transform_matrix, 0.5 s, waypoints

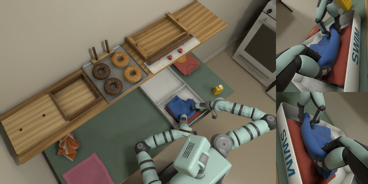R 379 -361 57, 11 8 -99, 82 55 14, 3, tips 18 35 103, 19 53 105, 4 49 105. L 382 -236 57, 14 -12 -98, -70 69 -19, 4, tips 19 -34 103, 17 -52 106, 4 -49 105. Base. Camera 187 306 1473, 36 -27 -89, -62 -79 -1
right matrix: -0.556 0.824 0.111 0.379 0.831 0.551 0.078 -0.361 0.003 0.136 -0.991 0.057; gripper: 0.003; thumb: 0.018 0.035 0.103; index: 0.019 0.053 0.105; middle: 0.004 0.049 0.105
left matrix: -0.697 -0.703 0.143 0.382 -0.717 0.686 -0.120 -0.236 -0.014 -0.186 -0.982 0.057; gripper: 0.004; thumb: 0.019 -0.034 0.103; index: 0.017 -0.052 0.106; middle: 0.004 -0.049 0.105
base: 0.000 0.000 0.000

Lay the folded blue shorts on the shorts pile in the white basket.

right matrix: -0.556 0.824 0.109 0.379 0.831 0.551 0.074 -0.363 0.001 0.132 -0.991 0.058; gripper: 0.020; thumb: 0.011 0.021 0.105; index: 0.018 0.053 0.106; middle: 0.004 0.055 0.105
left matrix: -0.698 -0.703 0.139 0.381 -0.716 0.688 -0.115 -0.235 -0.014 -0.180 -0.984 0.056; gripper: 0.019; thumb: 0.012 -0.023 0.104; index: 0.018 -0.053 0.105; middle: 0.004 -0.055 0.106
